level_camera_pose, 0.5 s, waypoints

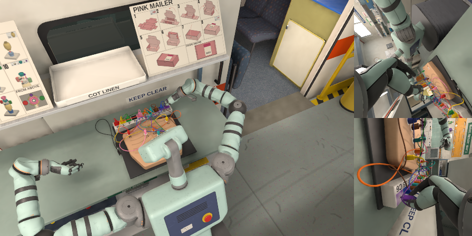R -76 1015 975, -48 78 41, -71 -7 -70, 1, tips 9 31 104, 14 51 106, 6 38 53. L -451 898 506, 41 51 75, -88 0 48, 16, tips 13 -19 104, 13 -60 106, 5 -36 62. Base. Camera 1096, -1 76 65, 100 2 0
R481754494452578541429493430001t500500500i500500500m500500500 L387724377541551575412500548016t500500500i500500500m500500500 B500500500

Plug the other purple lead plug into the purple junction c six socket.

R481755494453578541428493430000t505517494i503482493
